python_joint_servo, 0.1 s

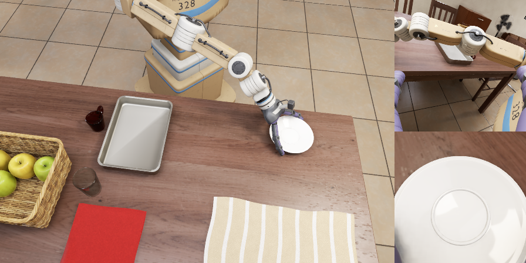R joints 99 -7 -124 21 -28 12 -148, 755 -90 13, 72 26 -64, 34 -94 0, 126, tips 0 -81 142, 0 82 141. L joints 57 66 -10 141 -40 21 -136, 320 122 278, 21 -97 -12, -87 -24 43, 126, tips 0 75 146, 0 -74 147. Torso joints 274. Camera 954 -677 875, -40 33 -85, 61 79 2
right.servo_j([1.723, -0.123, -2.159, 0.366, -0.480, 0.212, -2.588])
right.gripper.move(0.126)
right.move_thumb(0.000, -0.081, 0.142)
right.move_index(0.000, 0.082, 0.141)
left.servo_j([1.003, 1.145, -0.181, 2.470, -0.699, 0.372, -2.368])
left.gripper.move(0.126)
left.move_thumb(0.000, 0.075, 0.146)
left.move_index(0.000, -0.074, 0.147)
torso.move(0.274)

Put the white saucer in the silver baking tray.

right.servo_j([1.751, -0.047, -2.082, 0.521, -0.507, 0.105, -2.613])
right.move_thumb(0.000, -0.067, 0.147)
right.move_index(0.000, 0.064, 0.149)
left.servo_j([1.005, 1.144, -0.183, 2.470, -0.701, 0.371, -2.367])
